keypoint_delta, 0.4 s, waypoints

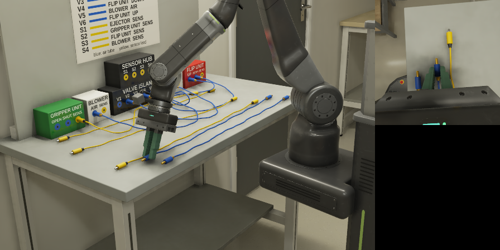R -127 567 1318, -25 92 -32, -79 0 61, 12. Base. Camera 589, -1 35 94, 100 4 0

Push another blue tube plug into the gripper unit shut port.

R486440514477499514501499503 B500500500
